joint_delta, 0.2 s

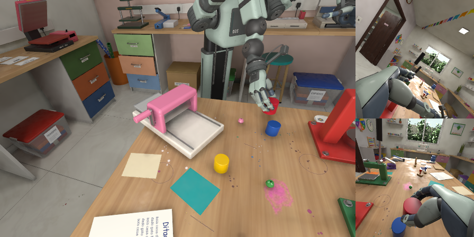R joints 137 -11 3 110 18 21 83, 610 -190 906, 56 35 -75, 54 -84 0, 38, tips 13 13 105, 20 63 105, 5 65 105, -9 35 52. L joints 145 35 2 120 -60 11 11, 510 97 1108, 7 -100 -1, -99 -7 -11, 81, tips 13 10 103, 18 -89 104, 3 -89 105, -11 -90 102. Torso joints 648. Camera 961 -601 1246, -75 20 -64, 31 95 -7

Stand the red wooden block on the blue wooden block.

R475503555485582495536485t500502500i500500500m500498500r500500500 L500499500499501500501500
